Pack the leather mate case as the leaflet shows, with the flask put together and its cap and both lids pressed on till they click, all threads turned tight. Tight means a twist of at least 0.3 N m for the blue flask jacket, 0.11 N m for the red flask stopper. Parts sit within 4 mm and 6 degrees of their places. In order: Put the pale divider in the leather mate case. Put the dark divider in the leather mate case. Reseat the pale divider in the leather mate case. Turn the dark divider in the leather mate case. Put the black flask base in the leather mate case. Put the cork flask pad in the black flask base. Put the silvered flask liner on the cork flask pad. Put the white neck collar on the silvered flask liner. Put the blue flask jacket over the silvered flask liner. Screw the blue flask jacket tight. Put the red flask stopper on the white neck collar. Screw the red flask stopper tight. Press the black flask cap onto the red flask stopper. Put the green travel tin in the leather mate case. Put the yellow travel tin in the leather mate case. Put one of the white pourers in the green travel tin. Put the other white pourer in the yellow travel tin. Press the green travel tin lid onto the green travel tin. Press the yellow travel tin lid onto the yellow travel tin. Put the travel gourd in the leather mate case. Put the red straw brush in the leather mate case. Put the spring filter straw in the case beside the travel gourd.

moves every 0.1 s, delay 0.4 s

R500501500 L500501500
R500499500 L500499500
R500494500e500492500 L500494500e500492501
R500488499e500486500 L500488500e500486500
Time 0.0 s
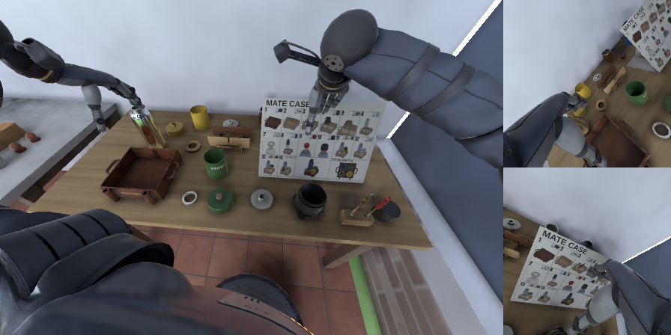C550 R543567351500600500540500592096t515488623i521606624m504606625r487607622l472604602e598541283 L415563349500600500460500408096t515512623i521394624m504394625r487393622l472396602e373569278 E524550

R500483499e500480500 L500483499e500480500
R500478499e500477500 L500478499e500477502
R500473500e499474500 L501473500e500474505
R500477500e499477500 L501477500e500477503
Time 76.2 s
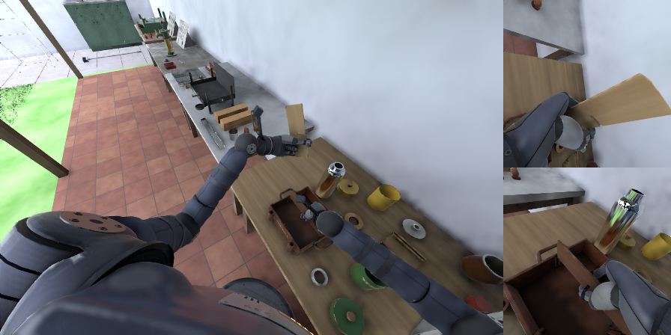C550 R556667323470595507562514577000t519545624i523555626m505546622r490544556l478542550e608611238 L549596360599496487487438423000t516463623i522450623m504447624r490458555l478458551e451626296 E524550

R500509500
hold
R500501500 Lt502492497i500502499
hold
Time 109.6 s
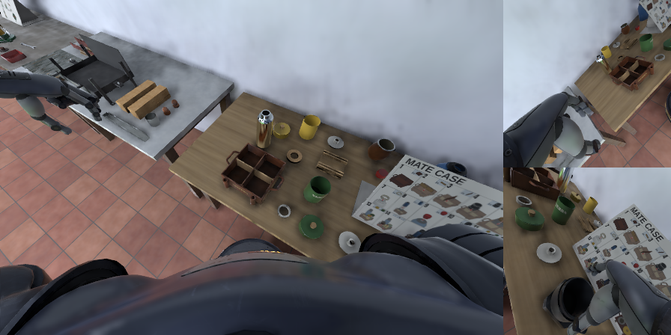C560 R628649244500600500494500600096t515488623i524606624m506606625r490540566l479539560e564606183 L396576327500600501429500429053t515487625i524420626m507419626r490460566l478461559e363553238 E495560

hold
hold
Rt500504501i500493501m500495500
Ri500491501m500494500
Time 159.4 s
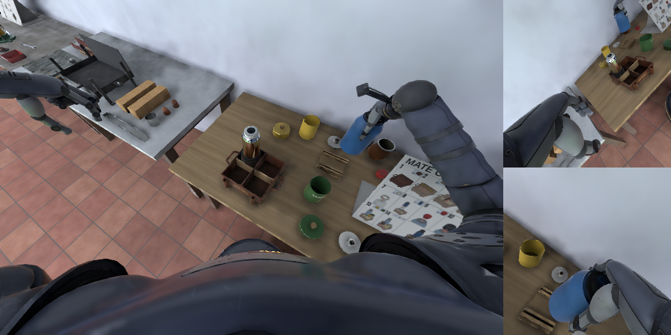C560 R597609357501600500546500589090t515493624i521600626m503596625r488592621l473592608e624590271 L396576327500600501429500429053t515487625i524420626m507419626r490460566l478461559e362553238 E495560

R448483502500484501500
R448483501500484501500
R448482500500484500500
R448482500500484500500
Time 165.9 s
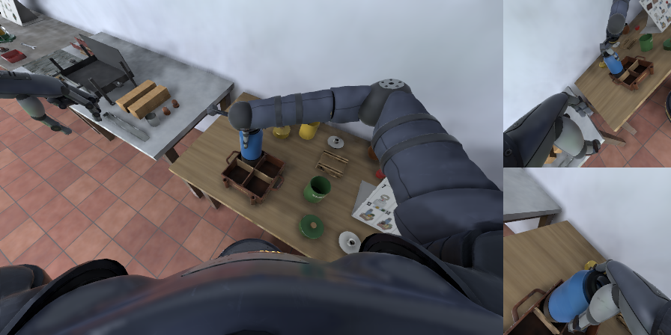C560 R501625359500600501549499587089t516494624i521600626m504595626r488592621l473592608e567562325 L396575327500600501429500429053t515487625i524420626m507419626r490460566l478461559e362553238 E495560

R501503500500545500500t500525503i499485503m500486499e467487499
R500503500500532500500t500511502i500493502m500494500l500501500e478493498
R500502500499513500500t500499500i500499500m500501500
Rt501499499i500499500m500502500r500502500l500501499
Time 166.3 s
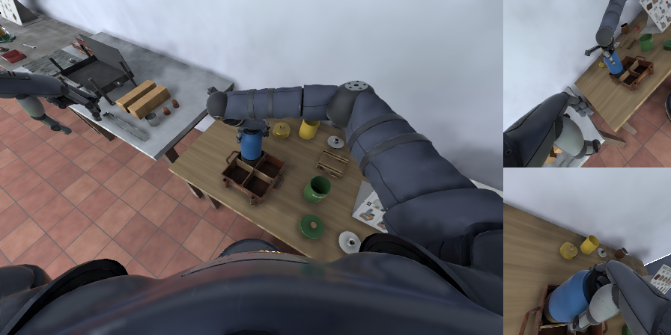C560 R501625359501600500593499537089t516494624i521600626m504595626r488592621l473592608e551561325 L396576327500600501429500429053t515487625i524420626m507419626r490460566l478461559e363553238 E495560

Rt501499499i499500500m500503500r500504500l500503499
R499502500500500500500t501499498i500502499m500504500r500505500
Rt498493496i500509495m500513497r500512500l500509496
Rt499491496i500508496m500513496r500517497l500511494
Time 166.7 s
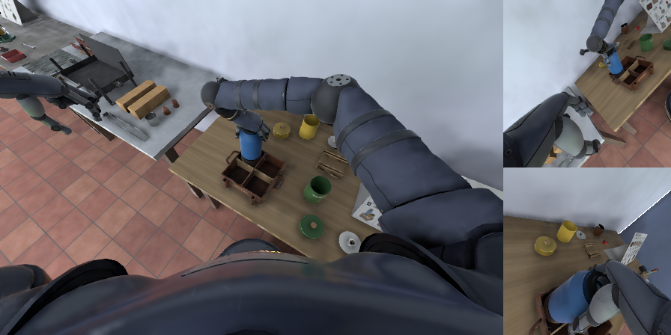C560 R501625359501600500600499509096t515489623i522603625m503596626r488592621l472593608e545559325 L396575327500600501429500429053t515487625i524420626m507419626r490460566l478461559e362553238 E495560

Rt500495499i499508495
Rt501499501i500509494
Rt500501501i500509494l500504497
R500494500500485501500i500501498m501501500
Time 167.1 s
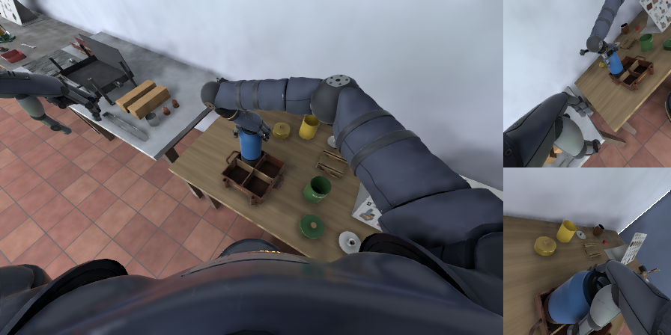C560 R501626359502600500600498509096t515485620i521606624m503606625r488603622l472600605e545559325 L396575327500600501429500429053t515487625i524420626m507419626r490460566l478461559e363553238 E495560

R500484500500464502500i500498501l500504497
R501481499500453501500i500497502e533470505
R502485498500451500500e535470502 Le500499501
R501491499500451500500l499503498e539476499
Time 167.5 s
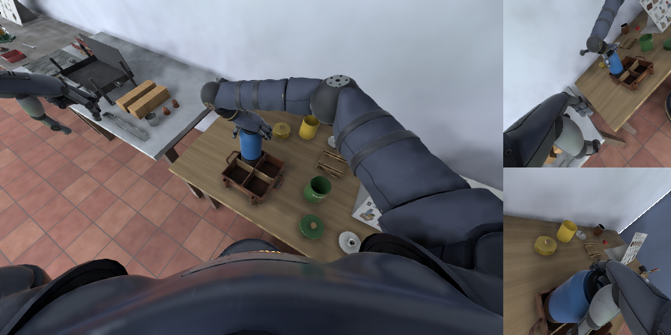C560 R501625359501600500599499512096t515482620i521615619m503612622r488613619l473606601e545560325 L396575327500600501429500429053t515487625i524420626m507419626r490460566l478461559e362553238 E495560

R500497500500450500500l499503498e539484497
R500501499499450500500
R500501499499451500500l499500500e542489492
R501501500500451501500l500499500
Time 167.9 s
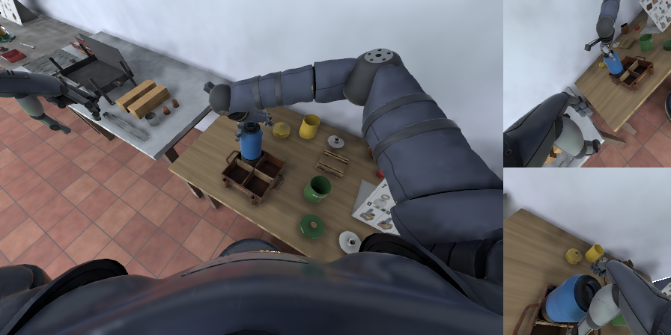C560 R501618359500600500561500579096t515482620i521612620m504612622r488613619l473609599e562547326 L396575327500600501429500429053t515487625i524420626m507419626r490460566l478461559e362553238 E495560

R501501500500451501500e539492488
R501501500500453500500
R500501500500457500500e520488491
R500502501499462501500e509483494
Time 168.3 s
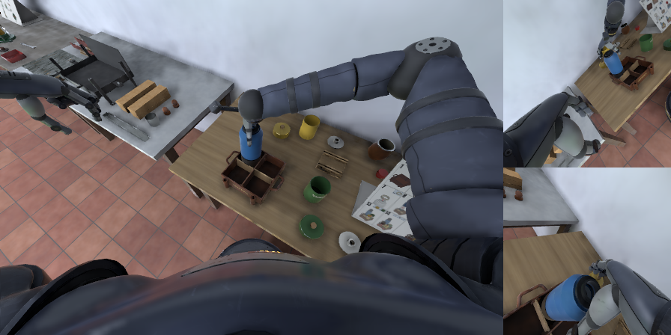C560 R501618359500600500499500600096t515482620i521612620m504612622r488613619l472610598e575544324 L396576327500600501429500429053t515487625i524420626m507419626r490460566l478461559e362552238 E495560

R500501502499468501500l500500501
R500500502500473501500
R500500502500474500500
R500501501500473500500e508526500
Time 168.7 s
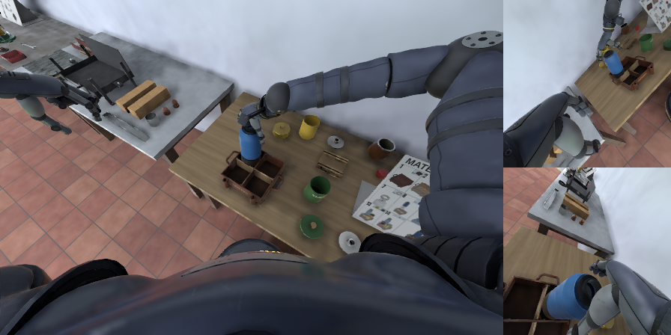C560 R501618358501600500435501576096t515482620i521612620m504612622r488613619l472610598e588540319 L396575327500600501429500429053t515487625i524420626m507419626r490460566l478461559e362552238 E495560

R499501501500471500500e509543500
R501502500500469501500e505547499
R501503500501466501500e494546501
R501510500501459500500e479541505
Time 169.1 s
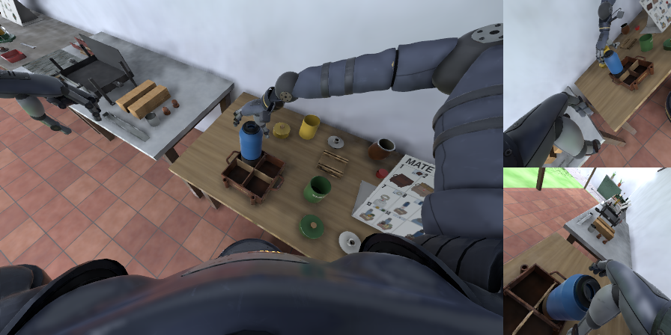C560 R501617359501600500410501543096t515482620i521612620m504612622r488613619l472610599e589537319 L396575327500600501429500429053t515487625i524420626m507419626r490460566l478461559e363553238 E495560

R500516500500452499500
R499519501500450500500
R499518500500456500500t500505503i500496503m500494503r500494503l500492505
R499511499500475500500
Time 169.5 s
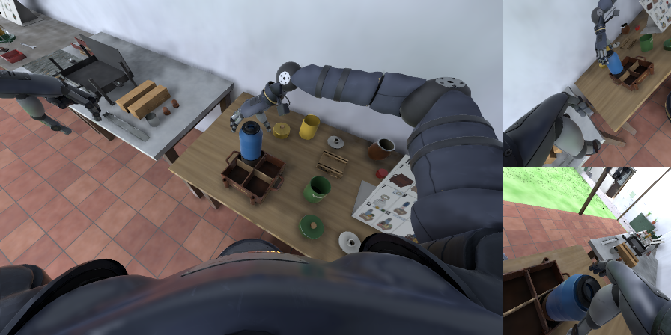C560 R501618359500600500400500495096t515482620i521612620m504612622r488613619l472610599e590557319 L396576327500600501429500429053t515487625i524420626m507419626r490460566l478461559e362553238 E495560

R500503500501492500500t500506502i500493503m500494502r500494502
R502500500t500506502i500492503m500495501r500495501l500499501
Rt500499500m500495500r500495500
R501501500500500499500m500495500r500495500
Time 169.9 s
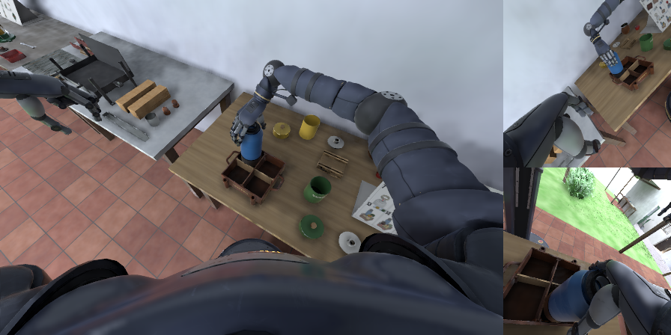C560 R501626358500600499425499434096t515484622i521611622m504609624r488610620l472605602e573567322 L396576326500600501429500429053t515487625i524420626m507419626r490460566l478461559e363552238 E495560

Ri500502499m500495500r500495500l500496502
R500502501m500495500r500495500l500496502
Rm500495500r500495500l500496502
Rm500495500r500495500l500495502
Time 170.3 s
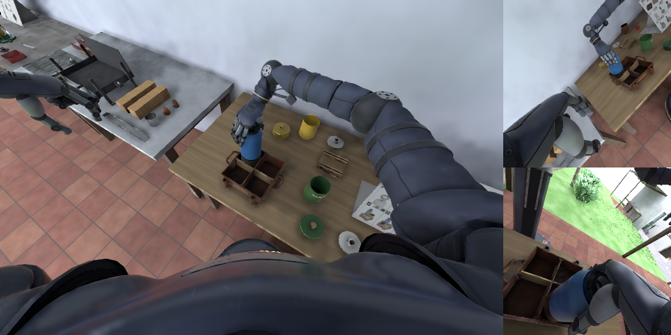C560 R501625359499600500427499432096t515487623i521604625m504602625r488603622l472602604e570568323 L396575327500600501429500429053t515487625i524420626m507419626r490460566l478461559e362553238 E495560

Rm500495500r500495500l500495502
Rt500510503i500495502m500498500r500499500l500501500
Rt500523505i500489503m500496500
Rt500534505i499483504m500492500
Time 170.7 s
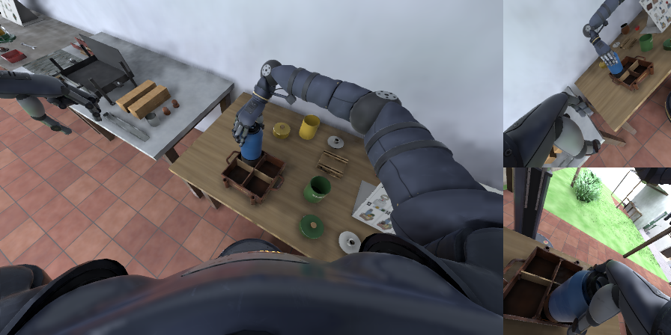C560 R501625359500600500427500432096t515485622i521605624m504596625r488596621l472596607e570567323 L396576327500600501429500429053t515487625i524420626m507419626r490460566l478461559e362553238 E495560

Rt500532504i499483504m500489500
Rt500532503i499479503m500485499r500498500l500499501
hold
Rm500485499
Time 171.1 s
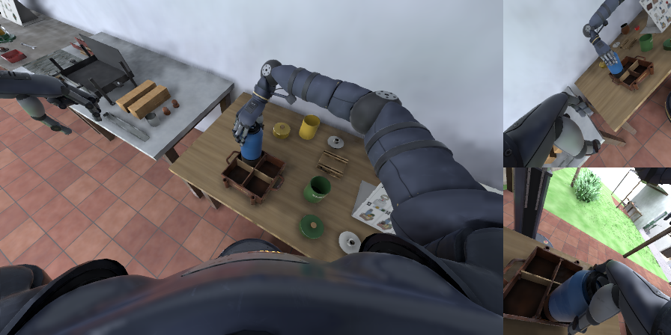C560 R501625359500600500427500432093t516491624i521602625m504596625r488594621l472594607e570567323 L396576327500600501429500429053t515487625i524420626m507419626r490460566l478461559e362553238 E495560

Ri499484502
R500502500500506500500
R500503500500525500500e527498495
R500503500500542501500
R501503500500548501500
R501503500500547501500e537486489
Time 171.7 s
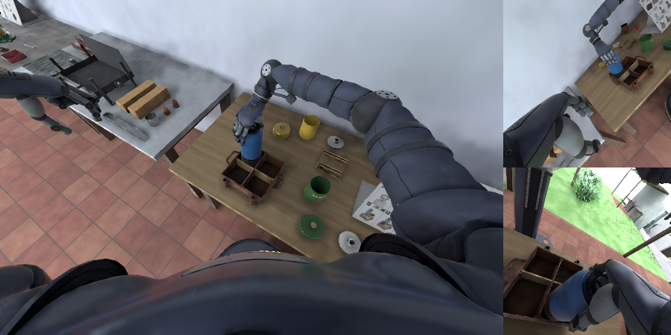C560 R501625359501600500427501432088t516494625i521598626m504595625r488592621l472593608e570567323 L396576327500600501429500429053t515487625i524420626m507419626r490460566l478461559e362553238 E495560

R501503500500541501500e525478494
R501503500499535501500
R501503500500533501500e509475499
R501503499500531501500
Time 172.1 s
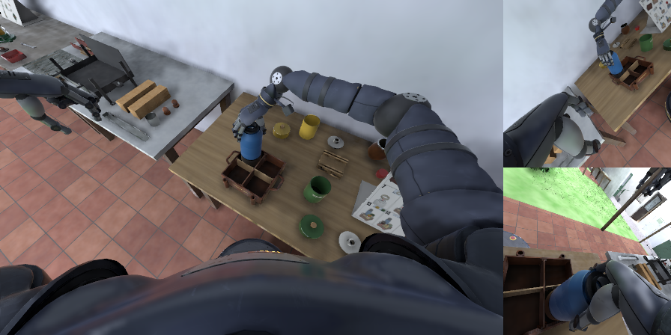C560 R501625359501600500401501486087t515495625i521598626m504596625r488592621l472593608e588564319 L396575327500600501429500429053t515487625i524420626m507419626r490460566l478461559e362552238 E495560

R501503499500530501500
R501503500500531500500
R501504500500534500500
R500503500500540501500
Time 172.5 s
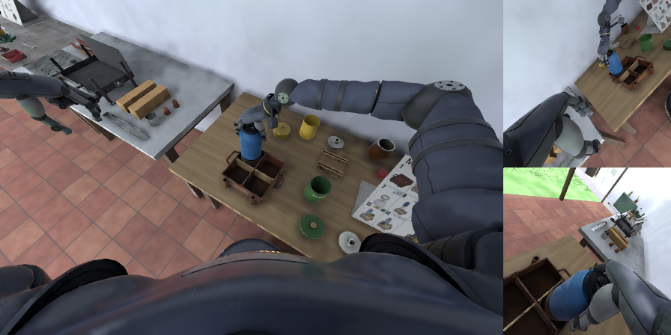C560 R501625359501600500408501539087t515495625i521598626m504596625r488592621l472593608e593554318 L396575327500600501429500429053t515487625i524420626m507419626r490460566l478461559e363553238 E495560

R501503500500545500500
R500503500501548500500t501528502m501484499e474512509
R500503500501550500500
R500503500500551500500e461511510
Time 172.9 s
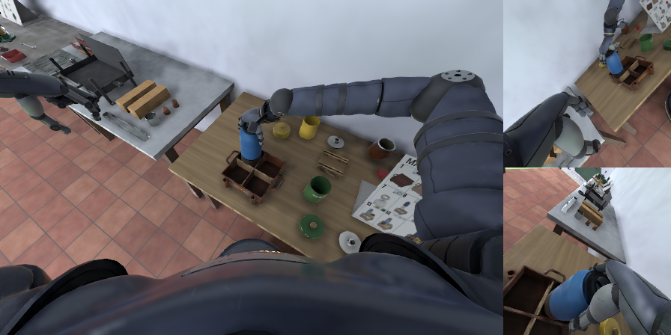C560 R501625359500600499437501578087t515495625i521598626m504596625r488592621l472593608e591556319 L396575327500600501429500429053t515487625i524420626m507419626r490460566l478461559e363553238 E495560

R500503500500551500500
R500503500501550499500
R501503500500550499500e457512503
R501503499500551499500e455495504
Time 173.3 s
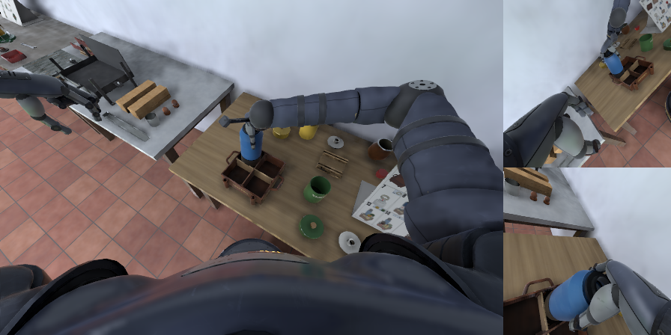C560 R501626359499600500495500600086t515495625i521598626m504596625r488592621l472593608e581561322 L396576327500600501429500429053t515487625i524420626m507419626r490460566l478461559e362553238 E495560

R501503499500551499500e456482504
R501503500500551499500e460484501
R500502499500543499500t500516503i499491502m500490500e467489499
R500502499500523498500t500503500i500499500m500498500
